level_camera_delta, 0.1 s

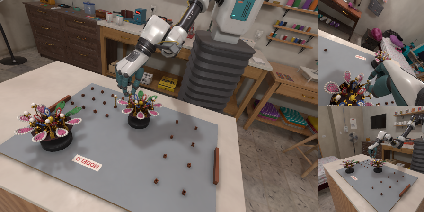R -50 314 469, -1 100 -4, -68 -4 -73, 4, tips 16 33 125, 16 60 126, 7 44 70, -10 41 63, -22 40 57. Base. Camera 475, 10 60 79, 99 -16 0

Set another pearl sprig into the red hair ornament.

R500502501500500501496t500504499i501497499m500500501r500500500l500500500 B500500500
